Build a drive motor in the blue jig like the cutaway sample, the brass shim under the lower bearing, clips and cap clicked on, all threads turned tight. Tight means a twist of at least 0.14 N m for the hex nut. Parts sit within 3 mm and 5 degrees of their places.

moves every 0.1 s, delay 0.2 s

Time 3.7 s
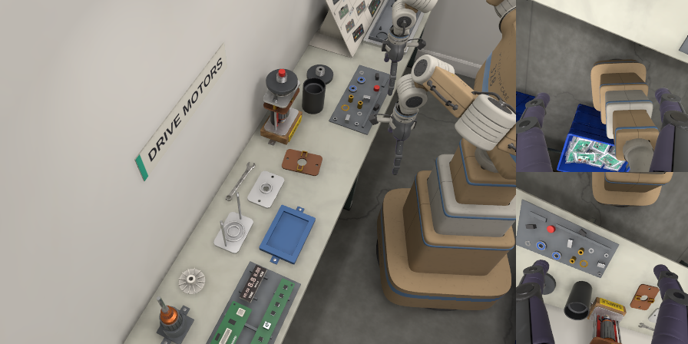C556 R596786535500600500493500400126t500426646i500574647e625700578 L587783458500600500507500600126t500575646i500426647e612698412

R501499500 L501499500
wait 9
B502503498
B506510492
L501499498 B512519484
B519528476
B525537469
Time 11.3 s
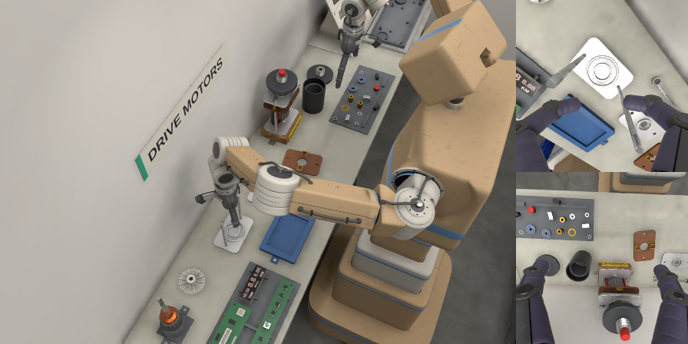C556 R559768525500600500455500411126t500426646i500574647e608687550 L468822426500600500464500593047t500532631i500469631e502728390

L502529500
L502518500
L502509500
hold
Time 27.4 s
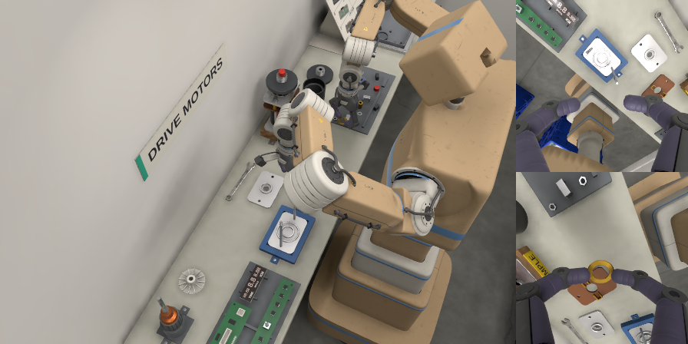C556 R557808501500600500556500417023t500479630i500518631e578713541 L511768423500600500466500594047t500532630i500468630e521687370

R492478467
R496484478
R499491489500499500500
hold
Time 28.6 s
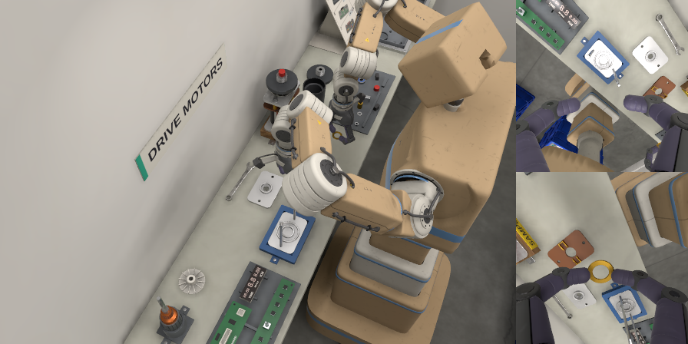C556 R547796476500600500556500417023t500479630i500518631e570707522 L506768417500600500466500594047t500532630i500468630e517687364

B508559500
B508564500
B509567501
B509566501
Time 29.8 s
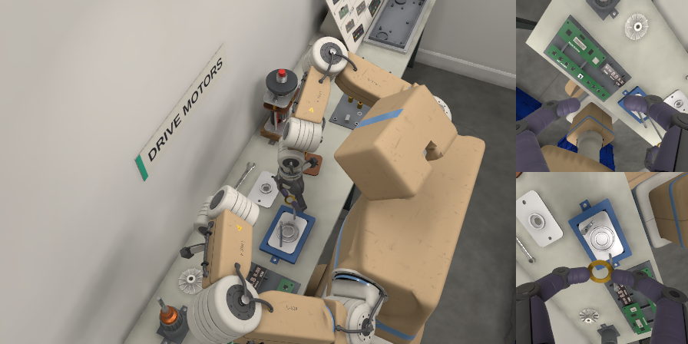C556 R511796423500600500556500417022t500478631i500517630e534707469 L471768364500600500466500594047t500532630i500468630e481687311

hold
hold
hold
hold
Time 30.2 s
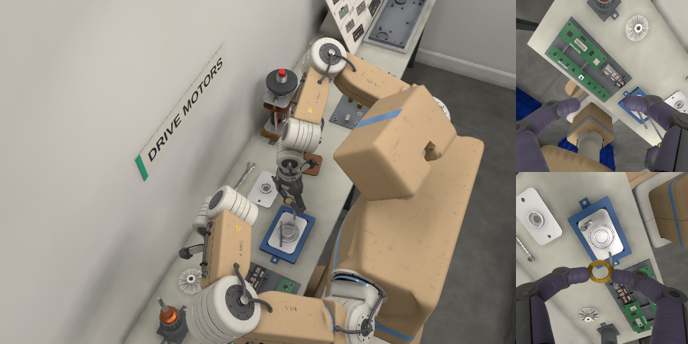C556 R511796424500600500556500417022t500478631i500517630e533707468 L471768364500600500466500594047t500532630i500468630e481687310

Rt500504498i500496499
hold
hold
hold
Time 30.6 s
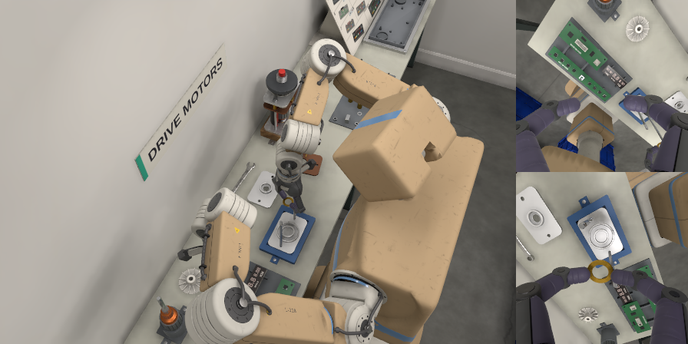C556 R511796423500600500556500417022t500479631i500518630e533707468 L471768364500600500466500594047t500532630i500468630e481687310

R501510500
R502522500
R502535501
R501544501
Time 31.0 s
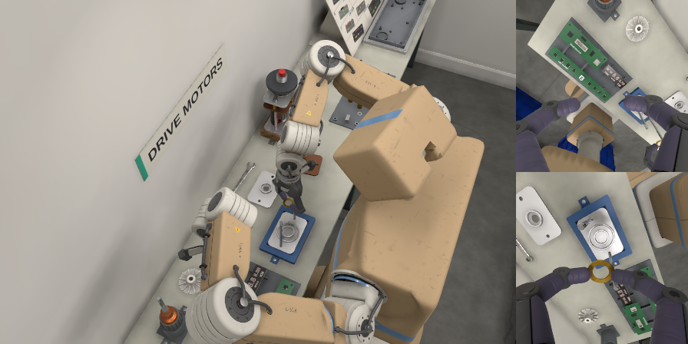C556 R511801423501600500556500417022t500479631i500518630e532710468 L471768364500600500466500594047t500532630i500468630e481687310

R501550501
R501551500
R502547500
R502538501
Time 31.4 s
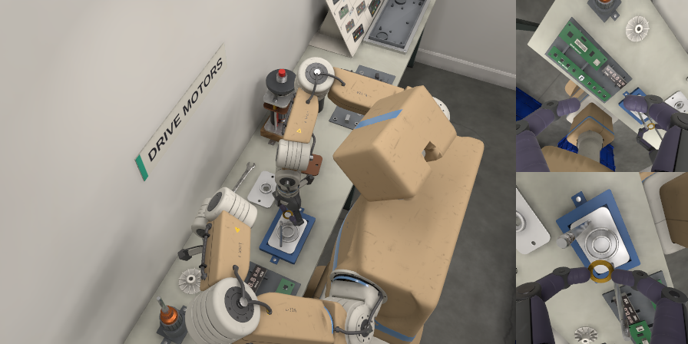C556 R511821423501600500556500417022t500479631i500518630e527725467 L471768364500600500466500594047t500532630i500468630e481687310

R502526501e498518497
R502517500e498510496
R501508500
hold
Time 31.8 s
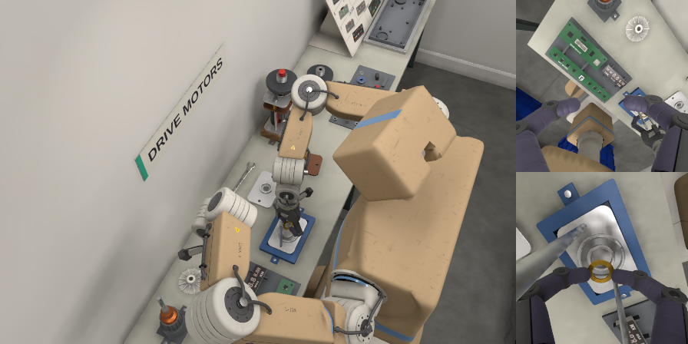C556 R511834423501600500556500417022t500479631i500518630e526734465 L471768364500600500466500594047t500532630i500468630e481687310

hold
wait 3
R502499502
hold
hold
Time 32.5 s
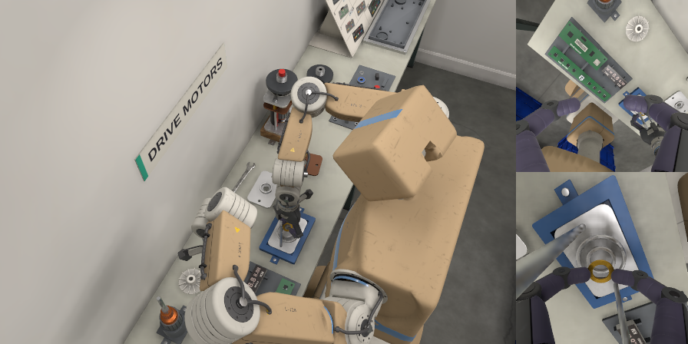C556 R511835424500600500556500417022t500479631i500518630e526734465 L471768364500600500466500594047t500532630i500468630e481687310

hold
R501505499500500501500
R501511499
R501513499
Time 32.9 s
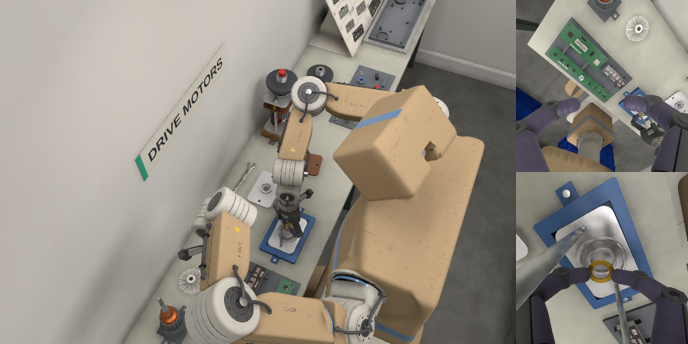C556 R511836424500600500556500417022t500479631i500518630e526735465 L471768364500600500466500594047t500532630i500468630e481687310

R501511499
R501508500
R501505500
R501502500
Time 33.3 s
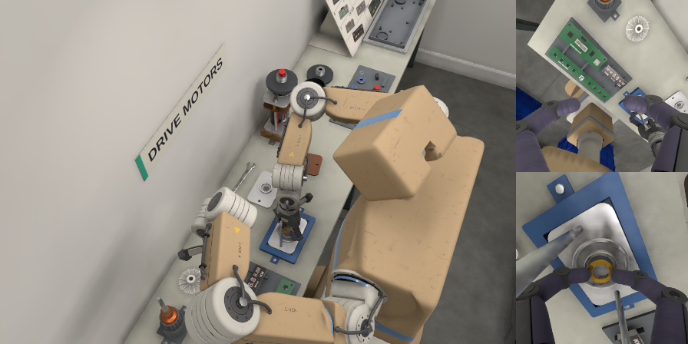C556 R511840423500600500556500417022t500479631i500518630e526739464 L471768364500600500466500594047t500532630i500468630e481687310

hold
hold
Rt500502499i500498499
Rt500500501i500499500
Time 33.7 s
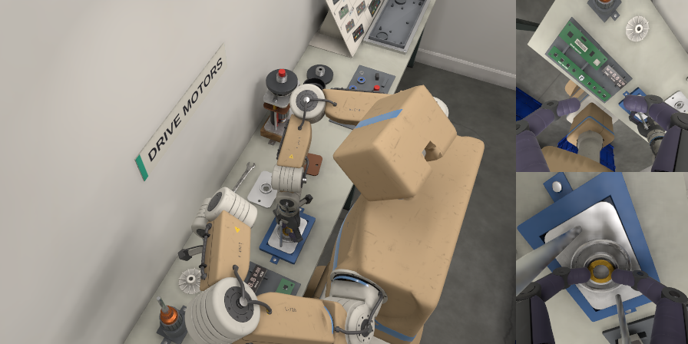C556 R511841423500600500556500417023t500479630i500518631e526739464 L471768364500600500466500594047t500532630i500468630e481687310

Rt500498500i500502500
Rt500495500i500505500
Rt500489500i500512500
Rt500489500i500513500
Rt500490500i500512500
Rt500498500i500505500
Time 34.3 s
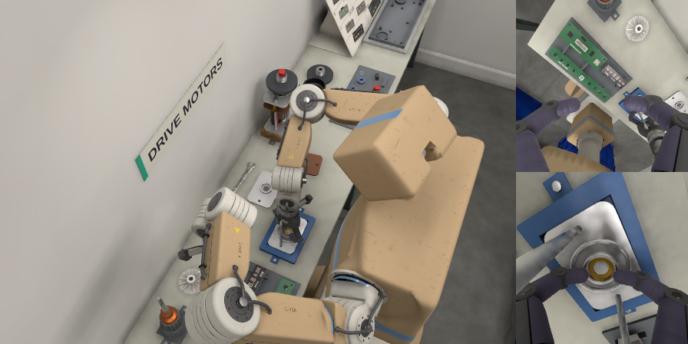C556 R511841423500600500556500417035t500473630i500524630e526739464 L471768364500600500466500594047t500532630i500468630e481687310

R502492501t500502500i500499500
R502479501t500504500
R501464501
R501451503
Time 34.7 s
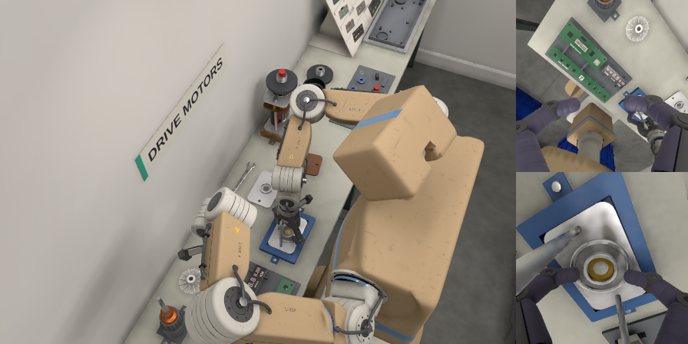C556 R511840423500600500556500417046t500469630i500531630e526737465 L471768364500600500466500594047t500532630i500468630e481687310

R503442508500499500500
R506437513500497500500e514453518
R510441522500496499500e520455524
R515446532500496499500e527461532
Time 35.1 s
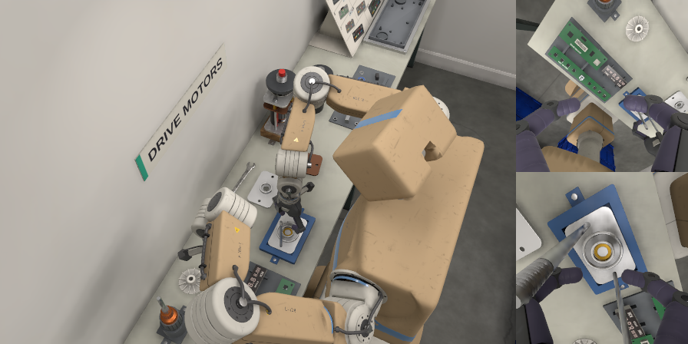C556 R512816426499600500558501418042t500470630i500529630e529721470 L471768364500600500466500594047t500532630i500468630e481687310

R520458543500496499500e534470541
R524472551500496499500
R528483558500496499500
R530493560500496499500
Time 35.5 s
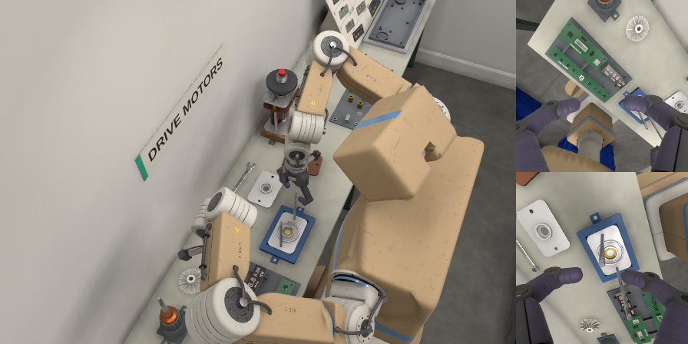C556 R519798442499600500563500422042t500470630i500529630e543708487 L471768364500600500466500594047t500532630i500468630e481687310

R530500559501495499500e549499542
R530505558501495500500e551500535
R530508557501495500500e553508532
R530510557501495499500e552517529
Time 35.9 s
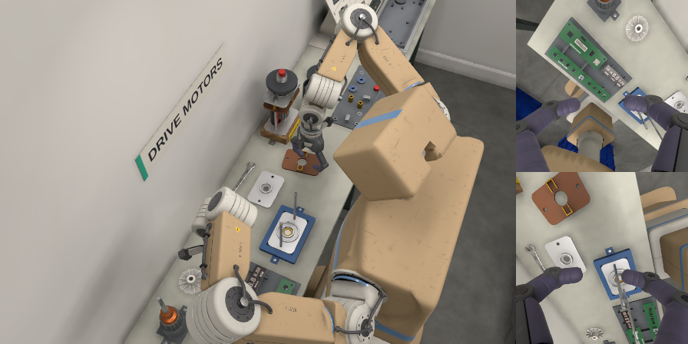C556 R530797464499600499567500426042t500470630i500529630e565707505 L471768364500600500466500594047t500532630i500468630e481687310

R530512559501495499500e554522525
R529513558501495500500e553523519
R529514557501495500500e549524513
R528514557501495500500e545523508
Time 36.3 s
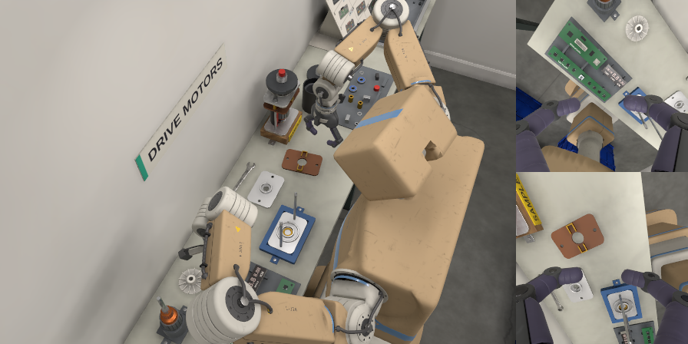C556 R542802488499600499572500431042t500470630i500529630e588716515 L471768364500600500466500594047t500532630i500468630e481687310

R528514558501495500500
R527515557502496499500
R527516558502496499500
R527516557502496500500
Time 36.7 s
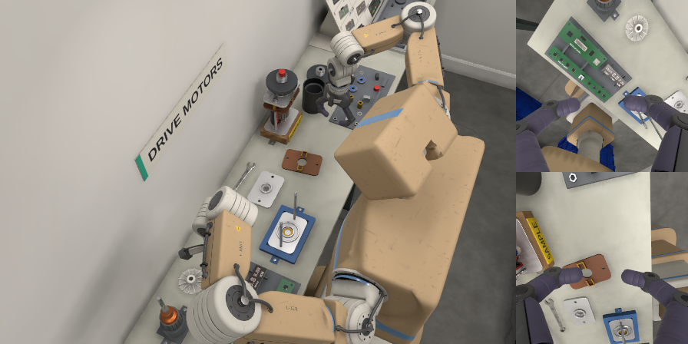C556 R554809512499600498577500436042t500470630i500529630e606726518 L471768364500600500466500594047t500532630i500468630e481687310

R527517557502496500500
R526519557502496500500
R523520554502497500500
R520519548502498500500
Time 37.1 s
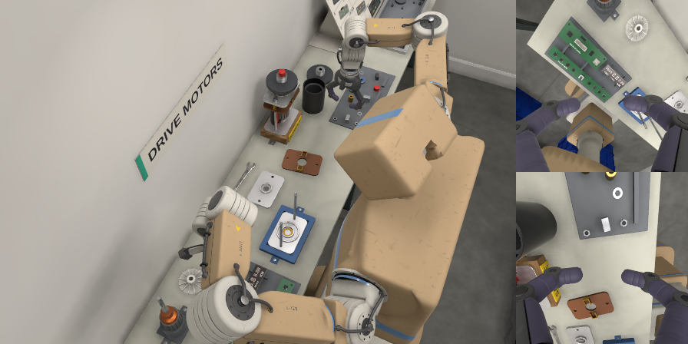C556 R565817536499600498581500441042t500470630i500529630e611731517 L471768364500600500466500594047t500532630i500468630e481687310

R515516538e483508504
R511513527502499499500e483511504
R506508516502499500500
R501502506
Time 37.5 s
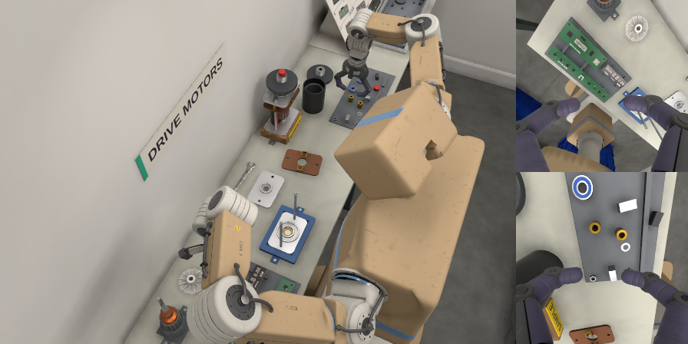C556 R573825554499600498582500443042t500470630i500529630e606734518 L471768364500600500466500594047t500532630i500468630e481688310

R500499501
hold
hold
hold
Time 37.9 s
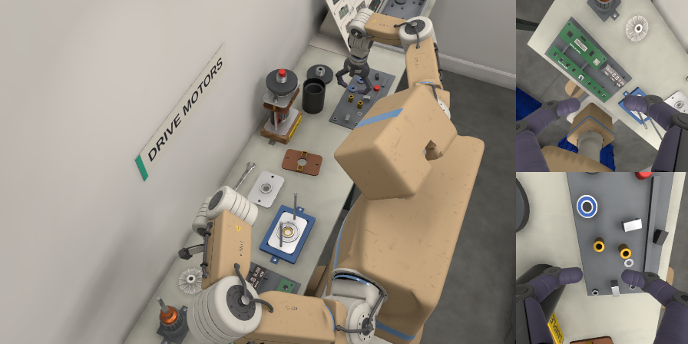C556 R574827557499600500583500444042t500470630i500529630e605735518 L471768364500600500466500594047t500532630i500468630e481687310

hold
R499498497
hold
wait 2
B501496500
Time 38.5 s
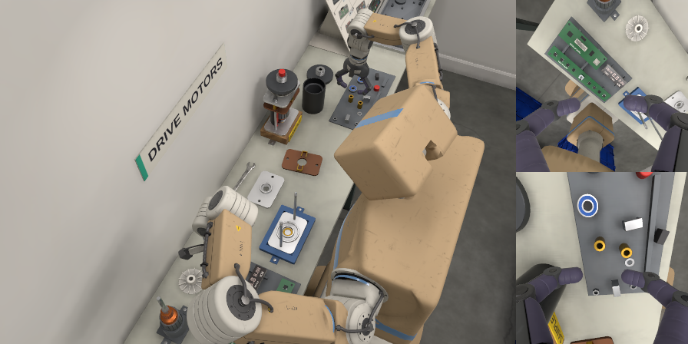C556 R573827557499600500583501444042t500470630i500529630e605735518 L471768364500600500466500594047t500532630i500468630e481687310

B504484500
B508469500
B510460500
R502502503 B509462499
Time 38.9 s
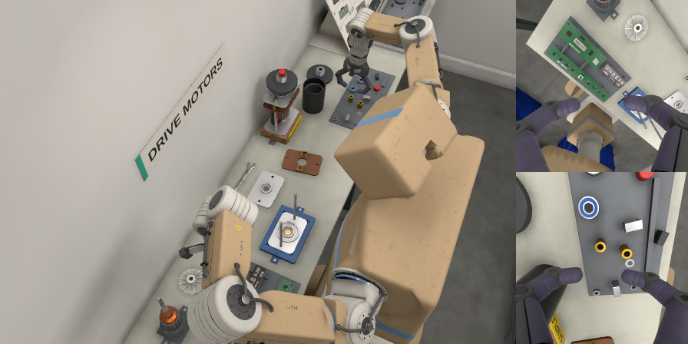C556 R574826560499600500583501444042t500470630i500529630e606735525 L471768367500600501466499594047t500532630i500468630e482687317

B506473499
B503488500
hold
hold
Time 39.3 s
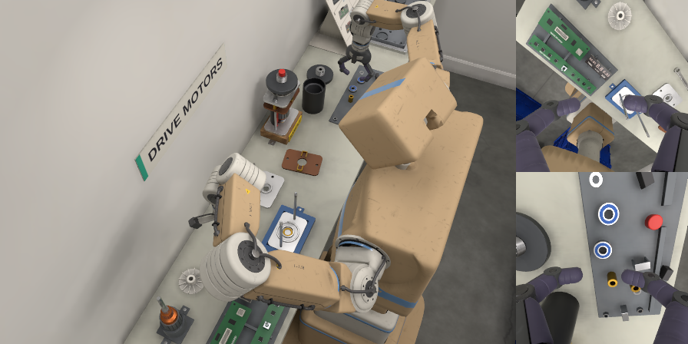C556 R578828576499600499583500444042t500470630i500529630e610735536 L475768384500600499466501594047t500532630i500468630e485688328

hold
hold
hold
hold
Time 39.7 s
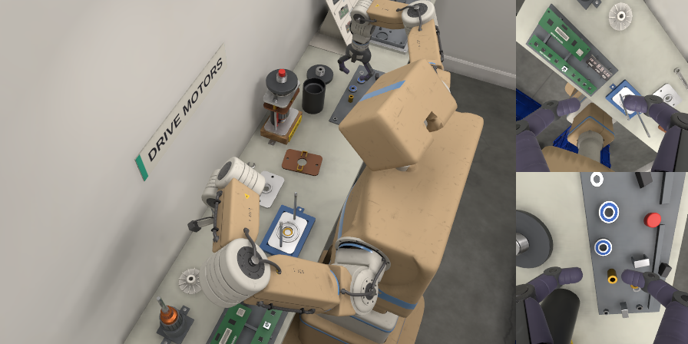C556 R578827575499600500583500444042t500470630i500529630e609735536 L475768382500600500466500594047t500532630i500468630e485687328

hold
R501509498
R502520500 L501499499
R502523501501500499500 L501499500
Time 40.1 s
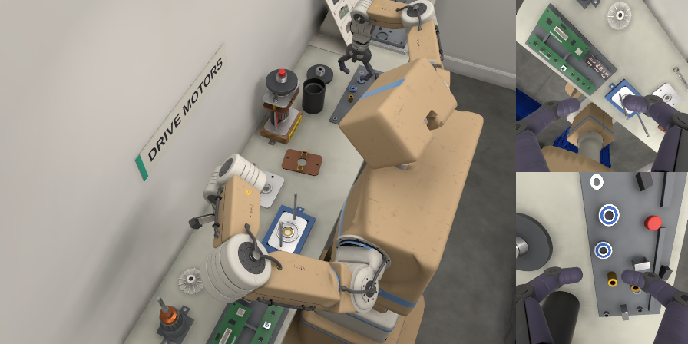C556 R578829574499600500583501444042t500470630i500529630e609736536 L475768382500600500466500594047t500532630i500468630e485687328

R501518500
R501509499
R501502499
hold
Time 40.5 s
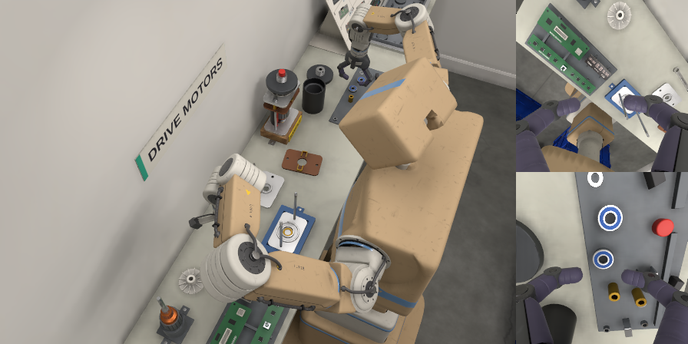C556 R578837575500600500583500444042t500470630i500529630e606739537 L475768382500600500466500594047t500532630i500468630e485687328

hold
R501507498
R502515498
R501516499500499500500
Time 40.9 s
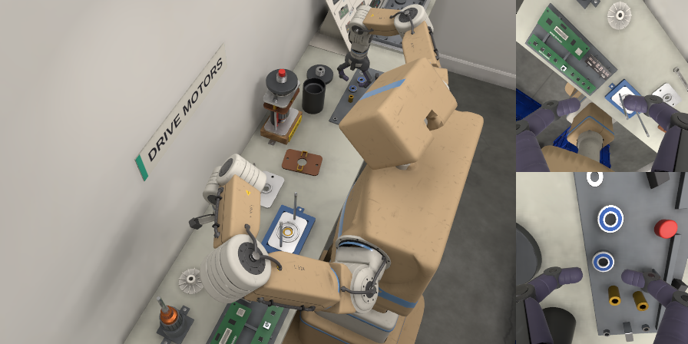C556 R578839575500600500583500444042t500470630i500529630e606739537 L475768382500600500466500594047t500532630i500468630e485687328

R501512499
R501506498
hold
hold
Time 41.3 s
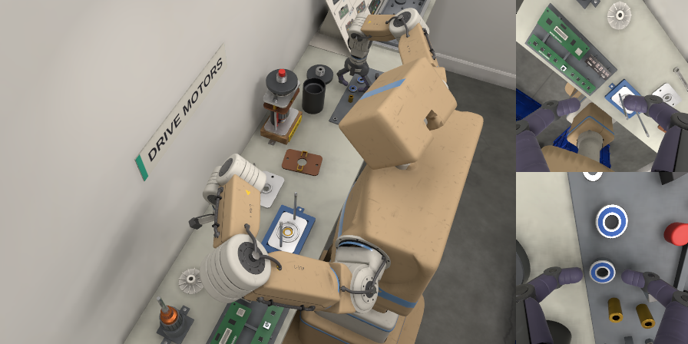C556 R579844575500600500583500445042t500470630i500529630e603742536 L475768382500600500466500594047t500532630i500468630e485687328

hold
R500498499t500506500i500495500
hold
hold
Rt500503500i500495500
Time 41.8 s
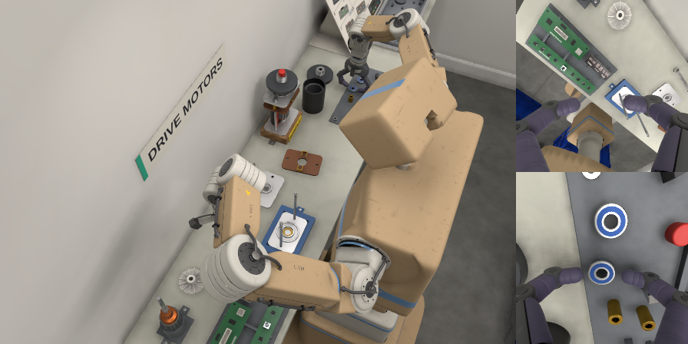C556 R578844575500600500583500445038t500473630i500527630e603742536 L475768382500600500466500594047t500532630i500468630e485687328

Ri500495500
hold
Rt500502500i500495500
Rt500503500i500495500
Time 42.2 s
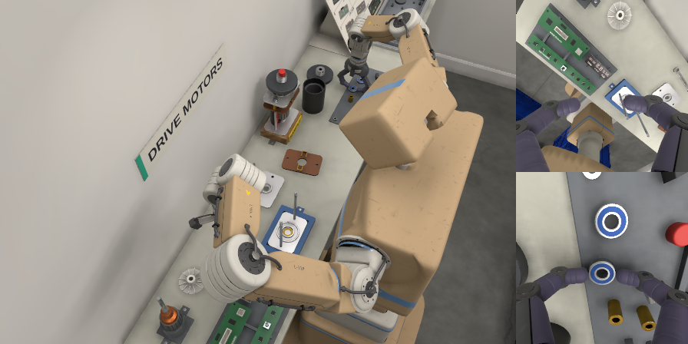C556 R578844575500600500583500445028t500477630i500522630e604742536 L475768382500600500466500594047t500532630i500468630e485687328

Rt500503500i500498500
Rt500501499i500497499
Rt500502498i500495497
hold
